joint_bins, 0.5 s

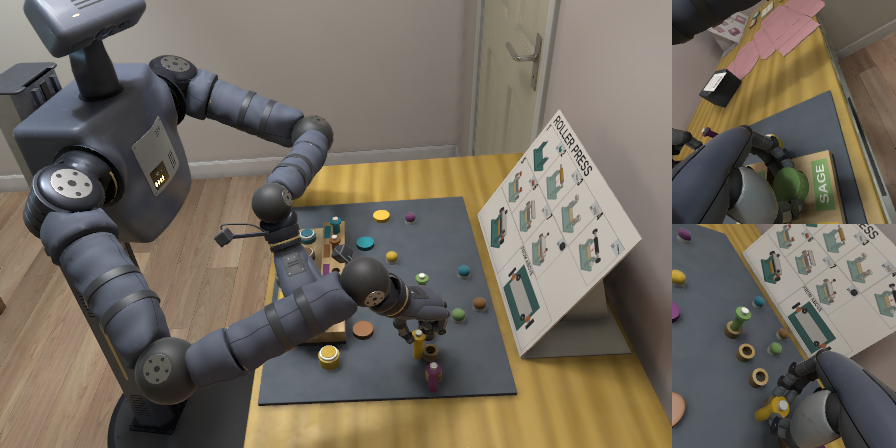R joints 53 38 -43 83 66 -70 -12, 635 -208 69, 0 0 -100, 76 65 0, 16, tips 15 32 123, 24 63 125, 6 64 125, -10 40 63, -21 39 57. L joints 67 4 -84 101 45 -70 38, 413 -173 51, 3 3 -100, -52 86 1, 30, tips 14 -23 124, 24 -68 125, 5 -69 124, -10 -43 56, -22 -42 51. Torso joints 656. Base. Camera 679 -893 848, -19 77 -61, 98 17 -9

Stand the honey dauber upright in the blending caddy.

128 128 128 129 128 128 129 4 126 116 135 128 133 131 129 133 131 128 128 125 128 128 126 130 127 129 129 130 125 128 41 128 128 128 128 128 128 128 128 128 128 128 128 128 128 128 128 128 128 128
